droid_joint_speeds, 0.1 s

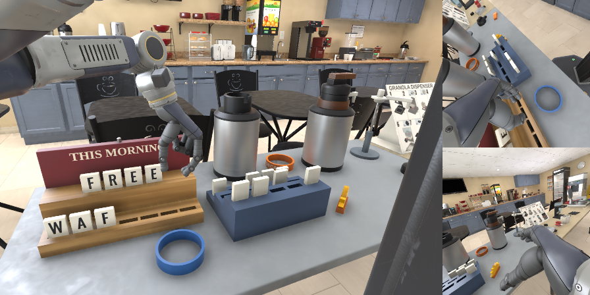R joints 29 -22 46 125 87 -87 -16, 298 -304 1049, 52 62 -58, 85 -45 28, 96, tips 15 -12 123, 21 106 124, 4 106 125, -13 107 122, -28 104 102. L joints 86 58 -99 108 73 -81 -36, 329 274 919, -26 21 -94, -44 84 31, 31, tips 15 -24 125, 24 -69 126, 7 -70 126, -10 -40 66, -21 -39 60. Torso joints 666. Base. Camera -141 107 1173, 91 14 -39, 16 -99 2

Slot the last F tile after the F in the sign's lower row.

[0.00, 0.00, 0.00, 0.00, 0.00, 0.00, 0.00, 0.00, 0.000, 0.000, 0.000, 0.000, 0.000, 0.000, 0.000, 0.000, 0.000, 0.000, 0.000, 0.000, 0.000, 0.000, 0.000, -0.07, -0.29, -0.06, 0.28, -0.73, 0.11, 1.47, 0.68, 0.000, 0.000, 0.000, 0.000, 0.000, 0.000, 0.000, 0.000, 0.000, 0.000, 0.000, 0.000, 0.000, 0.000, 0.000, 0.000, 0.000, 0.000, 0.00]
